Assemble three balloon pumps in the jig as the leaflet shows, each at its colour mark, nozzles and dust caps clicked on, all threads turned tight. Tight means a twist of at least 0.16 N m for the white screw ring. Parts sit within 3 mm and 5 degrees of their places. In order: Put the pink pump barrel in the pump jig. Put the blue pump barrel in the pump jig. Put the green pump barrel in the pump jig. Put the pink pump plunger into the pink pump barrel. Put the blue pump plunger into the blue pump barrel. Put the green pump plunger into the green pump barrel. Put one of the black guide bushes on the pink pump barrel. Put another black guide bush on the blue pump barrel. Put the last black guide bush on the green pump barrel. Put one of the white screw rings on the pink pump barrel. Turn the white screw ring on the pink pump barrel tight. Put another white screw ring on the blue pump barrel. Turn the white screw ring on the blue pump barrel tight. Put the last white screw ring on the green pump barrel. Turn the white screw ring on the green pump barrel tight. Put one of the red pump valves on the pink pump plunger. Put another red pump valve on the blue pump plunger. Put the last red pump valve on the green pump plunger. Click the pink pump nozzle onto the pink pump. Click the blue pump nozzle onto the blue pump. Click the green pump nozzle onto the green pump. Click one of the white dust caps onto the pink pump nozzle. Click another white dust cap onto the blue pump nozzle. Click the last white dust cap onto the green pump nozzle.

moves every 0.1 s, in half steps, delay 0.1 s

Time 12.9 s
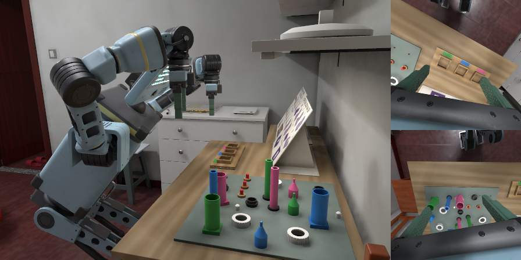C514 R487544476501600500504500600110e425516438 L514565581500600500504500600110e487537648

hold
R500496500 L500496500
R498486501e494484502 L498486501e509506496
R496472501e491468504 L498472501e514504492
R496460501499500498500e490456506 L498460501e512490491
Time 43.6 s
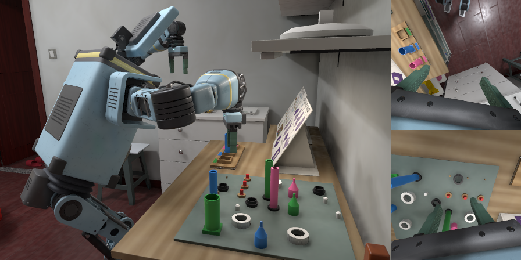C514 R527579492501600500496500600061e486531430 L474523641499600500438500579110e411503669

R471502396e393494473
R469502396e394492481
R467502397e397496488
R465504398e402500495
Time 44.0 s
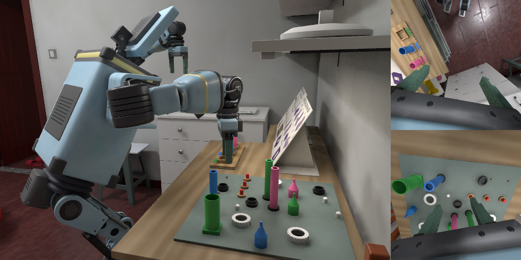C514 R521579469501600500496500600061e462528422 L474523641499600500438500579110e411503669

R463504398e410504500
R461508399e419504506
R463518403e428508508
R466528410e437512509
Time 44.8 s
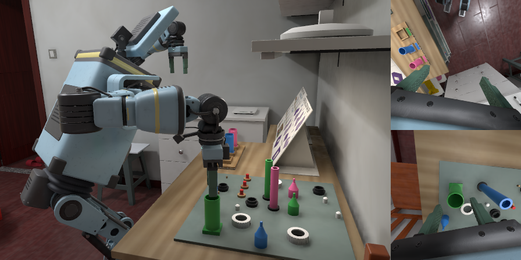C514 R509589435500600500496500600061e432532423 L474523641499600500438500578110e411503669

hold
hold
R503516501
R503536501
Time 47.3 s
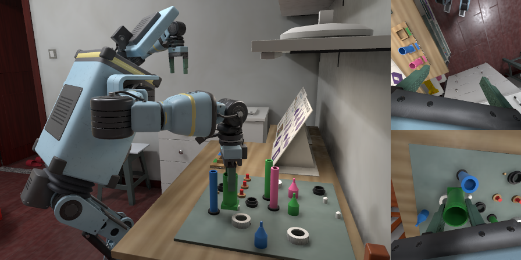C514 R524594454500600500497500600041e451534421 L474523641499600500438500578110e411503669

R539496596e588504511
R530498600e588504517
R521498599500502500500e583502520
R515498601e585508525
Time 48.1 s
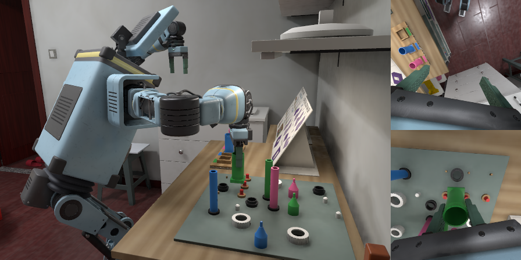C514 R533592498500600500499500600041e490536431 L474523641499600500438500578110e411503669

R499498603502502499500
R497498604
R495500603
R495500603
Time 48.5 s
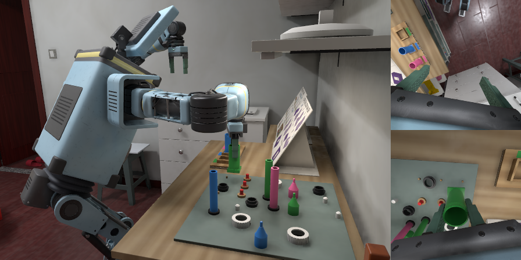C514 R532592520501600500500500600041e508538444 L474523641499600500438500578110e411503669

R495498603501502502500
R493498604e564506593
R491500604e556500596
R493500604
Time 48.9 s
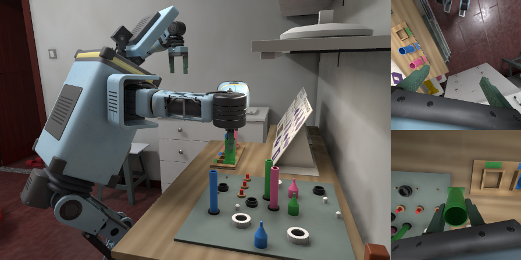C514 R530592543499600500501500600041e523540463 L474524641499600500438499578110e411503669

R492502602
R492506595502502499500
R493510578
R497516553
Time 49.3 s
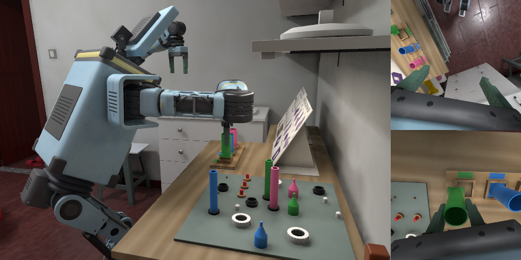C514 R528593564499600501502499600041e531541484 L474523641499600500438500578110e411503669

R497512525
hold
hold
hold
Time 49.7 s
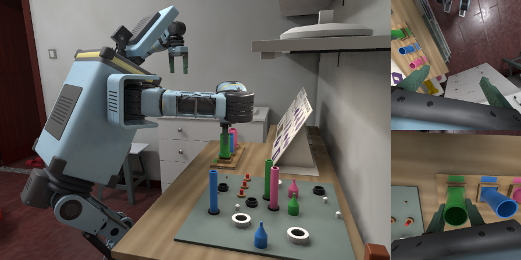C514 R527595569500600501502499600041e533542491 L474523641499600500438500579110e411503669

R500500500
R500504500
R501508502
R501510502500498500500
R500510500
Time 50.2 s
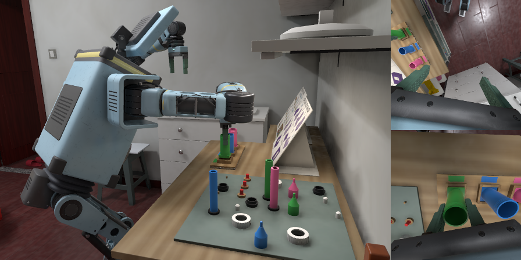C514 R527596569500600501502499600041e533543491 L474523641499600500438500579110e411503669

R500510500
R500510500
R500512500e501496502
R500512500
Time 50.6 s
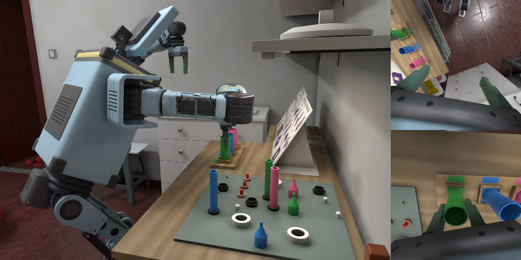C514 R527598569500600501501499600041e532544491 L474523641499600500438500579110e411503669

R500510500
R500510500
R500510500
R500508500
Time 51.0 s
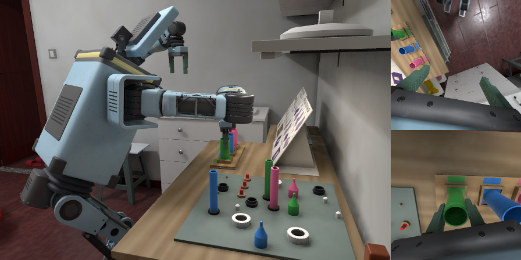C514 R527600569500600501501499600041e533544491 L474523641499600500438500578110e411503669

R500506500
hold
hold
R500500500
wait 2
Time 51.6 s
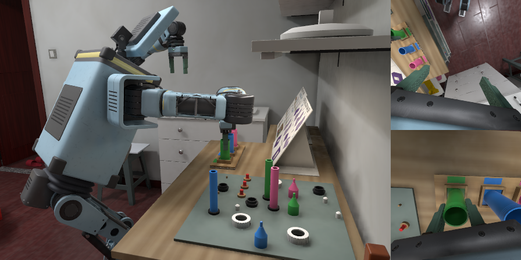C514 R527601569500600501501499600041e533544492 L474523641499600500438500579110e411503669

hold
R500500500500500500517
hold
hold
hold
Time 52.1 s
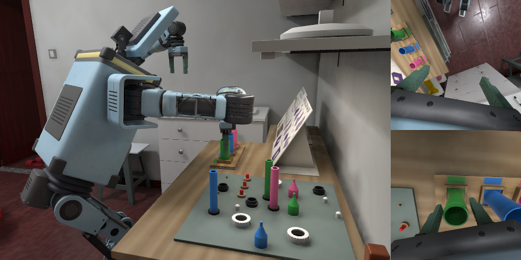C514 R527601569500600501501499600058e533544491 L474523641499600500438500579110e411503669

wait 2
R501476497
R503450492499500498500
R508432476500500494500
R513430456499500492500
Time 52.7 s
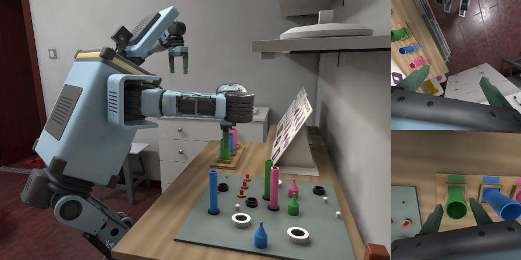C514 R528596568500600501501499600058e533542491 L474523641499600500438500579110e411503669

R524446433499500487500
R531466413500500483500
R532482404499500481500
R532486404497500482484e459488411
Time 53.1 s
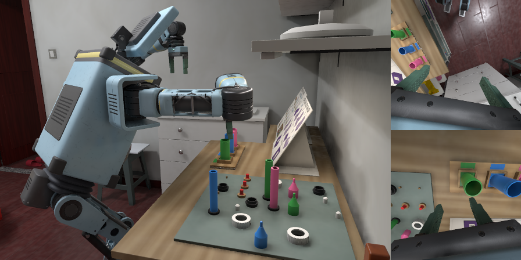C514 R533584555510600501501499600058e529537477 L474523641499600500438500579110e411503669

R531490402498500484500
R531490402500500483500
R528492401499500485500
R527490402499500487500
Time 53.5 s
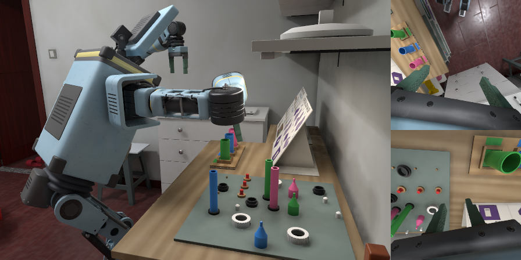C514 R540582534523597501501499600042e519536457 L474523641499600500438500578110e411503669

R525490403499500487500
R524490401498500488500e422504431
R522492401498500490500e421508438
R520492400499502492500e416508442
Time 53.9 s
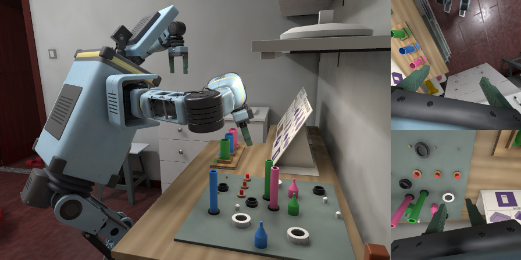C514 R546580512532595500500499600042e503537440 L474523641499600500438500578110e411503669

R520490400501502491500e415506451
R517492399500500494500e418510459
R515492400498500494500
R513492401
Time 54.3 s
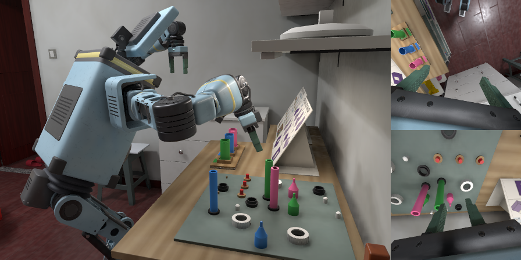C514 R550578490538593500501499600042e484538428 L474523641499600500438500579110e411503669

R511496401500500496500
R512500408e443508486
R509508428e460508492
R506516455e477506496
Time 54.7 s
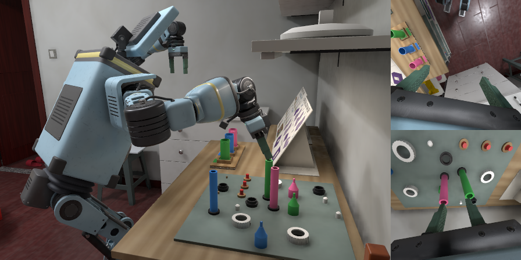C514 R553577469541591501501499600042e470540423 L474523641499600500438500579110e411503669

R502512478
hold
hold
hold
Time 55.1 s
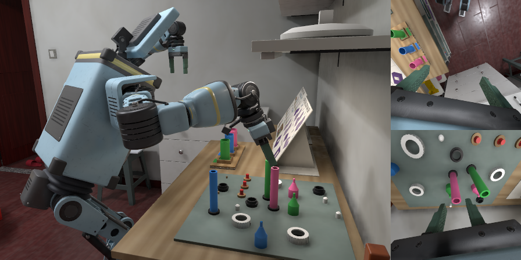C514 R554579463541591501501499600042e467540423 L474523641499600500438500578110e411503669

hold
R507518502
R513538501
R515548501499500498500
R515548499
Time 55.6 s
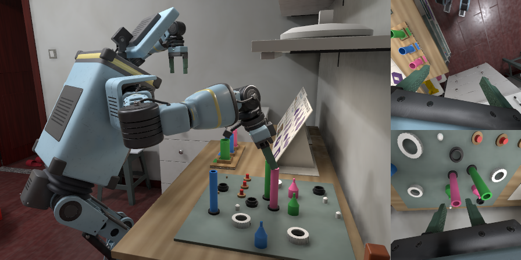C514 R556583463541591500501499600042e468540423 L474523641499600500438500579110e411504669

R513540499
R509530501e512506504
R504516500
R502504499500500500500
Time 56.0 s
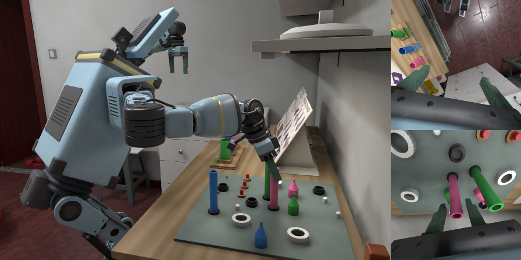C514 R558592463541591500501500600042e469540423 L474523641499600500438500578110e411504669

hold
R500500500500500500460
R500500500500500500460
R499500498500500500460
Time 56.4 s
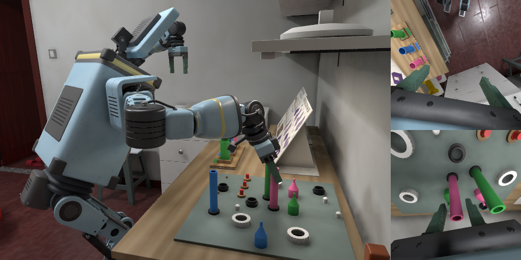C514 R559592463541591500501499600040e470541423 L474523641499600500438500578110e411504669

hold
hold
hold
R499470503
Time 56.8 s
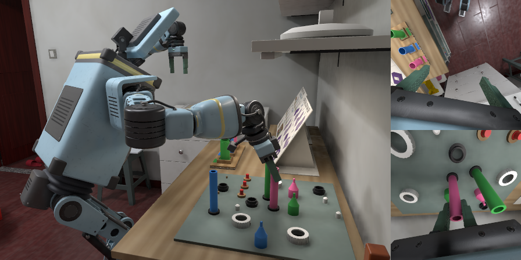C514 R559592463541591500501499600023e469541423 L474523641499600500438500578110e411504669

R495438504
R487414511500498500500e503500501
R481404522500496500500e504502500
R468408540500492500500e512498504
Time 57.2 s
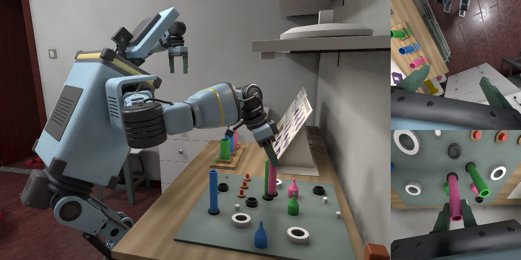C514 R557578465542591501500499600023e469540423 L474523641499600500438500579110e411503669

R456422558501490502500e514496503
R454438576500488500500e526496507
R459452589500486500500e544492513
R472464599500486500500e564492521
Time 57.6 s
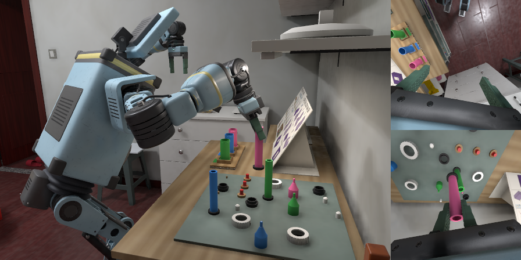C514 R547562478542591504492500600023e472540424 L474523641499600500438500578110e411504669

R485470606501486502500e584492530
R494474612501488502500
R500478611500488500500
R502486611500488500500
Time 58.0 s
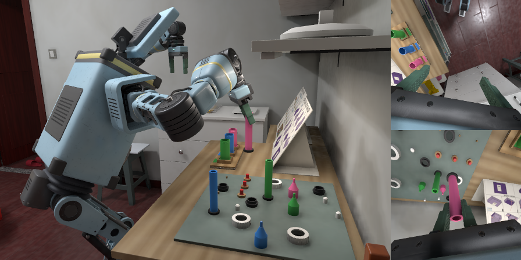C514 R544556501540591507483500598023e489537431 L474523641499600500438500579110e411503669

R504488612500490500500
R504492610500490500500
R504494612502490499500
R504496612502490499500
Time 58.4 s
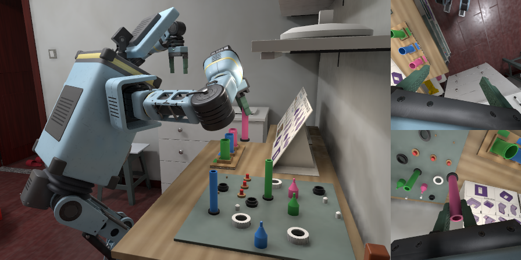C514 R544554525540591510475500597023e510535447 L474523641499600500438499579110e411503669

R502498611500490500500e568490594
R501500609500490500500e558488595
R500500611502490499500e549490599
R500504611502492499500e541492602
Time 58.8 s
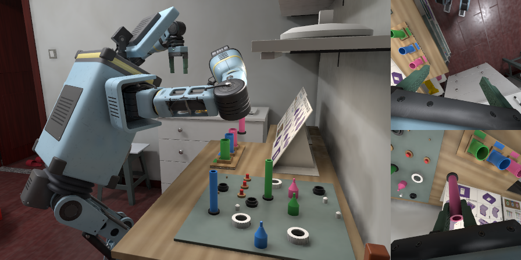C514 R544553549538591513468500595023e525533468 L474524641499600500438499578110e411503669

R499502610501492497500
R499504610500490500500
R499506610500490500500
R499506610502490499500
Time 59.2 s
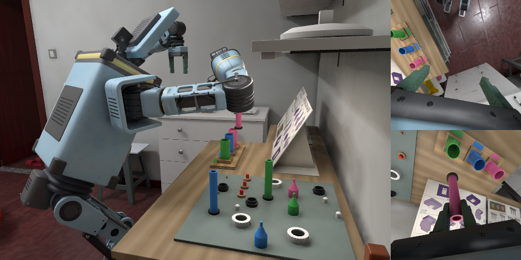C514 R543554573537592516462500592023e532532490 L474523641499600500438500578110e411503669

R499506610502490499500
R499508610502492499500e498492595
R499510610501492497500e492492595
R499514610501490497500e487496593
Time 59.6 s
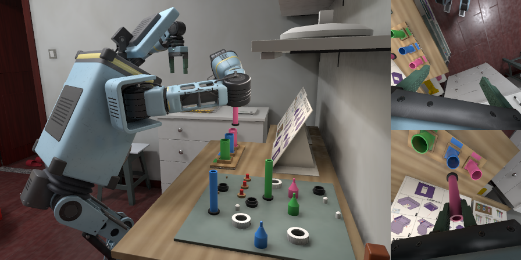C514 R543556597536591518456500590023e533531512 L474523641499600500438500578110e411503669

R499524603500490500500
R501532575
R499536543502496499500
R501524519
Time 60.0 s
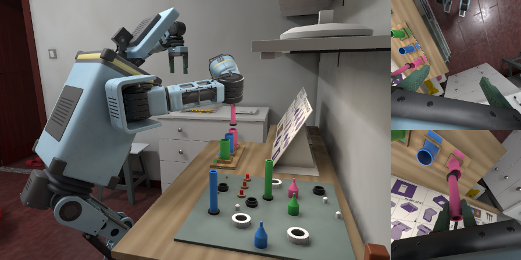C514 R542561616535591520451500587023e530532530 L474523641499600500438500578110e411504669

hold
hold
hold
R500502500
R500506500
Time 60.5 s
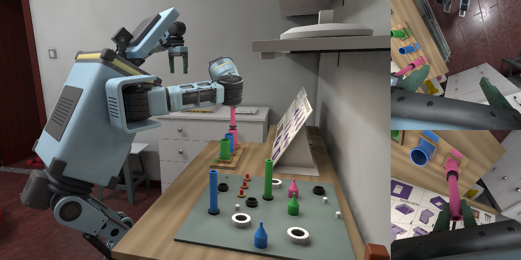C514 R542564618535591521450500587023e529533532 L474523641499600500438500579110e411504669

R501510502
R501510502
R500510500
R500510500
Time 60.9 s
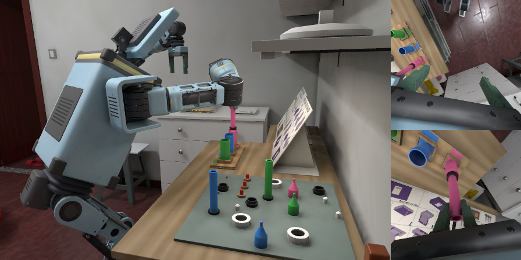C514 R542565618535591521450499587023e529534532 L474523641499600500438500579110e411504669

R500512500
R500512500
R500508500
hold
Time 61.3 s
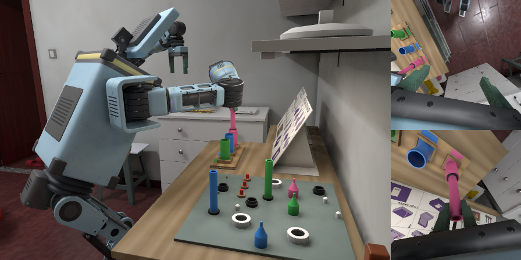C514 R542568618535591521450500587023e529536532 L474523641499600500438500578110e411504669

hold
R500518500
R500538500
R500550500
